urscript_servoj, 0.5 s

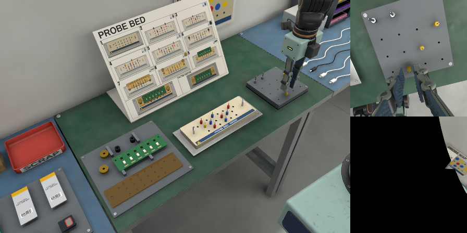R joints 25 44 -8 106 12 30 -44, 437 -250 69, 0 0 -100, 6 -100 0, 20. Torso joints 426. Base. Camera -8 411 690, 61 -32 -72, -51 -86 -5
servoj([0.4331, 0.7717, -0.1473, 1.8564, 0.2019, 0.5294, -0.7710])
rq_move(219)
set_torso([0.426])
set_base([0.000, 0.000, 0.0000])

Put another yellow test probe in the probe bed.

servoj([0.4362, 0.8058, -0.1400, 1.8527, 0.2056, 0.4962, -0.7713])
